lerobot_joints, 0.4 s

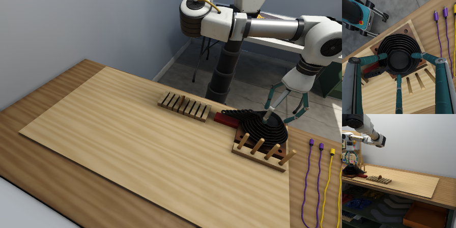R joints 62 32 -74 102 67 -95 72, 562 -99 125, 0 0 -100, 99 -11 0, 82, tips 0 -46 199, 41 25 199, -41 24 199. Torso joints 485. Base. Camera 916 -596 596, -66 18 -73, 20 98 6
{"j1.pos": 62.2, "j2.pos": 32.2, "j3.pos": -74.4, "j4.pos": 102.3, "j5.pos": 67.1, "j6.pos": -94.9, "j7.pos": 72.2, "grip.pos": 47, "thumb_x.pos": 0.0, "thumb_y.pos": -46.1, "thumb_z.pos": 198.7, "index_x.pos": 41.0, "index_y.pos": 24.7, "index_z.pos": 199.1, "middle_x.pos": -41.4, "middle_y.pos": 24.4, "middle_z.pos": 199.3, "t1.pos": 484.7, "forward.pos": 0.0, "left.pos": 0.0, "turn_left.pos": 0.0}

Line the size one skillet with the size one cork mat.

{"j1.pos": 65.9, "j2.pos": 32.9, "j3.pos": -72.9, "j4.pos": 104.7, "j5.pos": 71.3, "j6.pos": -98.3, "j7.pos": 73.2, "grip.pos": 56, "thumb_x.pos": 0.0, "thumb_y.pos": -55.6, "thumb_z.pos": 199.8, "index_x.pos": 47.7, "index_y.pos": 27.5, "index_z.pos": 199.0, "middle_x.pos": -47.9, "middle_y.pos": 28.1, "middle_z.pos": 199.2, "t1.pos": 484.7, "forward.pos": 0.0, "left.pos": 0.0, "turn_left.pos": 0.0}
